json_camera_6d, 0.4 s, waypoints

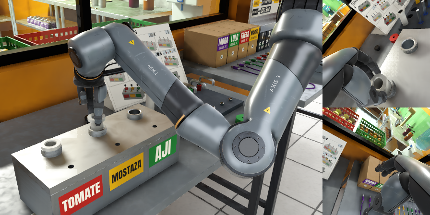R 346 -503 1258, -2 91 42, -49 -38 79, 96, tips 17 -13 122, 29 106 123, 6 107 125, -18 107 121. L -163 18 816, -4 91 42, 29 41 -86, 37, tips 17 -19 123, 26 -72 124, 6 -72 125, -13 -42 57. Base. Camera 543, 3 -90 -43
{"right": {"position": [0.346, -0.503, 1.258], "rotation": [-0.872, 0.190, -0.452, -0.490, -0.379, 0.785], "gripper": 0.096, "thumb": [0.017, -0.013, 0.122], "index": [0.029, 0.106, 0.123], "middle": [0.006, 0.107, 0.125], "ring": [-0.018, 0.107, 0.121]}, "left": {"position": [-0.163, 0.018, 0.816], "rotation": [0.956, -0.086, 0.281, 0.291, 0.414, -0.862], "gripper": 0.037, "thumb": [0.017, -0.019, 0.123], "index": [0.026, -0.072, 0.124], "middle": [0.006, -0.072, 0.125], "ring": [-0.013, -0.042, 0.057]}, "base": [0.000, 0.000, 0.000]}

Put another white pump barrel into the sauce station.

{"right": {"position": [0.345, -0.503, 1.258], "rotation": [-0.866, 0.195, -0.460, -0.499, -0.377, 0.780], "gripper": 0.096, "thumb": [0.017, -0.013, 0.122], "index": [0.029, 0.106, 0.124], "middle": [0.006, 0.107, 0.125], "ring": [-0.018, 0.107, 0.121]}, "left": {"position": [-0.164, 0.037, 0.825], "rotation": [0.955, -0.080, 0.284, 0.292, 0.410, -0.864], "gripper": 0.023, "thumb": [0.018, -0.034, 0.120], "index": [0.026, -0.066, 0.123], "middle": [0.006, -0.063, 0.122], "ring": [-0.013, -0.041, 0.057]}, "base": [0.000, 0.000, 0.000]}
